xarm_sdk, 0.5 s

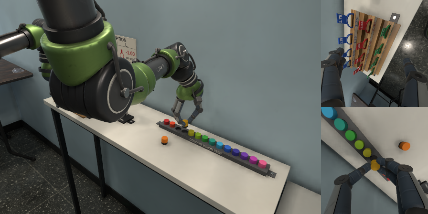R 553 -248 62, -2 3 -100, -70 72 4, 11, tips 0 -15 145, 12 13 146, -12 13 146. L 482 221 99, 48 0 -88, -88 0 -48, 126, tips 0 75 145, 12 -74 147, -12 -74 147. Base. Camera -77 -451 472, 79 38 -48, 45 -89 3
right.set_servo_cartesian([552.9, -248.2, 61.8, 177.9, 0.1, -135.8])
right.set_gripper_position(74)
right.move_thumb(0.0, -15.3, 144.5)
right.move_index(11.5, 12.6, 146.2)
right.move_middle(-11.5, 13.1, 146.4)
left.set_servo_cartesian([482.0, 220.8, 99.1, -151.5, 0.0, -90.0])
left.set_gripper_position(850)
left.move_thumb(0.0, 75.2, 145.4)
left.move_index(11.5, -74.1, 146.5)
left.move_middle(-11.5, -74.1, 146.5)
base.move(0.0, 0.0, 0.0)

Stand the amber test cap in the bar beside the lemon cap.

right.set_servo_cartesian([553.2, -249.2, 47.7, 178.2, 0.1, -135.9])
right.set_gripper_position(0)
right.move_thumb(0.0, -4.4, 140.1)
right.move_index(11.5, 4.4, 143.0)
right.move_middle(-11.5, 3.7, 143.2)
left.set_servo_cartesian([481.9, 221.1, 99.0, -151.4, 0.0, -90.0])
base.move(-0.1, 0.1, 0.0)
